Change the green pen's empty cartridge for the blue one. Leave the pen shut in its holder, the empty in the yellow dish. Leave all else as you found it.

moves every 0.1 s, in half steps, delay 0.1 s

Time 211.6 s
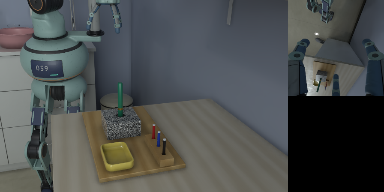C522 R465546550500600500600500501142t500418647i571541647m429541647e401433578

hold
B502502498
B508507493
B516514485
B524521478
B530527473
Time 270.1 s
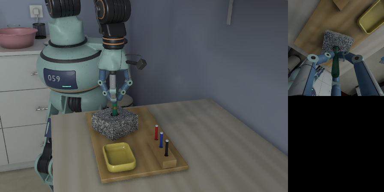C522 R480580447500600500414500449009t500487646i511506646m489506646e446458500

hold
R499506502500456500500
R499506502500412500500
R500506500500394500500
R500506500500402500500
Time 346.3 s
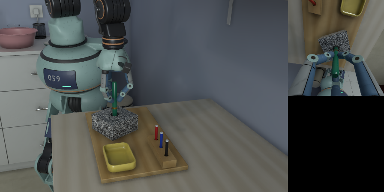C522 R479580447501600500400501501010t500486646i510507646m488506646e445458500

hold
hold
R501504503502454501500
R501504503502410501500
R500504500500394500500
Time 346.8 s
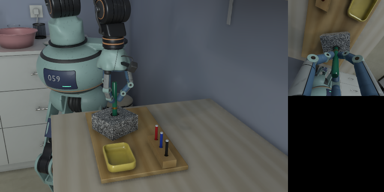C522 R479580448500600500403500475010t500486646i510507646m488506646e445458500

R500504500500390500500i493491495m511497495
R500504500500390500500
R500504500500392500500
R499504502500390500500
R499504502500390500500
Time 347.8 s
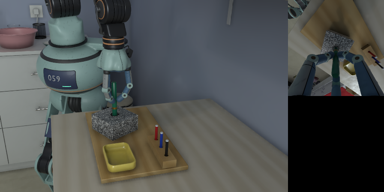C522 R480580447500600500565500424010t500487646i511506646m489507646e446458500

R500504500500390500500
R500504500500390500500
R500504500500390500500i491493495m510494495
R500504500500390500500
R500504500500390500500
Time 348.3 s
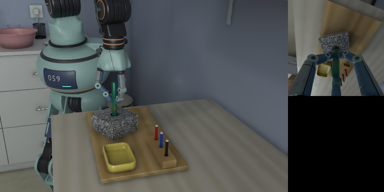C522 R480580448500600500599500516010t500487646i511506646m489507646e446458500

R500504500500390500500
R500504500500392500500
R500504500500392500500
R500504500500392500500
R500504500500390500500
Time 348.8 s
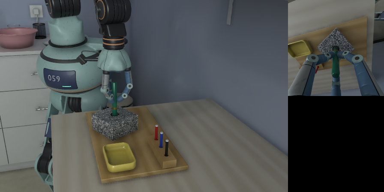C522 R479580448500600500538500592010t500487646i511506646m489507646e446458500

R500504500500398500500
R500504500500436500500
R500504500500476500500
hold
hold
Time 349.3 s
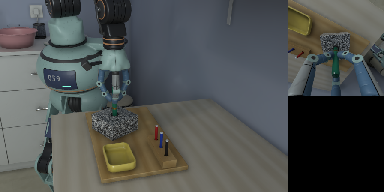C522 R479580448500600500480500598010t500487646i511506646m489507646e446458500

R500498500t500509496i490493495m511494494
R500494500t500510495i489492494m512493493
R500492500500502500500
R500490500500508500500i488492493m512493493
R500488500500526500500
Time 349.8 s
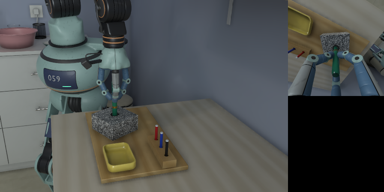C522 R479579448500600500482500598010t500487646i511506646m489507646e445458500

R500488500500544500500
R500484500500564500500
R500478500500582500500
R500476500500590500500
R500478500500590500500
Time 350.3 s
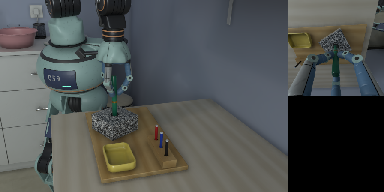C522 R479574448500600500537500593010t500487646i511506646m489507646e444456502

R502478501500590500500
R503476499500592500500
R501476498500592500500
R500478500502592501500
R500478500502592501500
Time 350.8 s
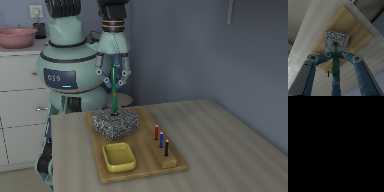C522 R479568448500600500595500532010t500487646i511506646m489507646e443453505

R500478500500590500500
R500480500500582500500
R500482500500572500500
R500486500500554500500
R500492500500532500500
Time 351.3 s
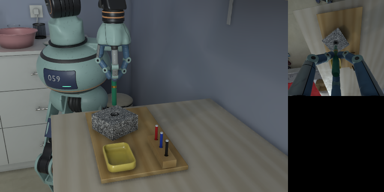C522 R480562448500600500591500458010t500487646i511506646m489507646e442451507

R500496500500514500500
R500500500500504500500
R500500500
Ri488493493m512492493
hold
hold
